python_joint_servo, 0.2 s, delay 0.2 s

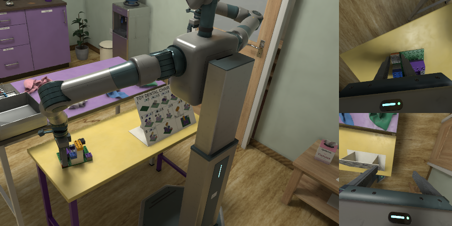R joints 106 76 -89 124 -78 101 -131, 444 -419 466, 0 0 -100, 0 -100 0, 128. L joints 64 76 -114 98 72 -43 107, 396 556 36, 0 0 -100, 97 -24 0, 40. Torso joints 823. Base. Camera -762 1055 1134, 57 -62 -54, -69 -72 9
right.servo_j([1.845, 1.324, -1.561, 2.159, -1.361, 1.762, -2.287])
right.gripper.move(0.128)
left.servo_j([1.119, 1.319, -1.982, 1.709, 1.263, -0.758, 1.873])
left.gripper.move(0.040)
torso.move(0.823)
base.move(0.000, 0.000, 0.000)

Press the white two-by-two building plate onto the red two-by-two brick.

left.servo_j([1.162, 1.365, -1.958, 1.777, 1.264, -0.826, 1.873])
